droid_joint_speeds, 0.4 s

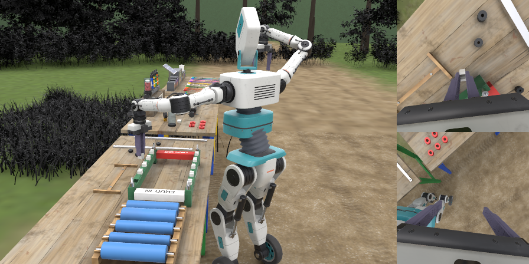R joints 9 130 19 96 -45 108 -162, 310 -403 427, 0 0 -100, 0 -100 0, 128. L joints 90 110 -100 106 87 -80 11, 260 579 61, 0 0 -100, 25 -97 0, 17. Torso joints 370. Base. Camera -1280 1467 721, 73 -61 -29, -64 -77 1

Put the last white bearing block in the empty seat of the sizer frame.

[0.00, 0.00, 0.00, 0.00, 0.00, 0.00, 0.00, 0.00, 0.19, 0.27, 0.48, -0.02, 0.10, -0.65, -0.60, 1.00, 0.001, 0.000, 0.000, 0.000]
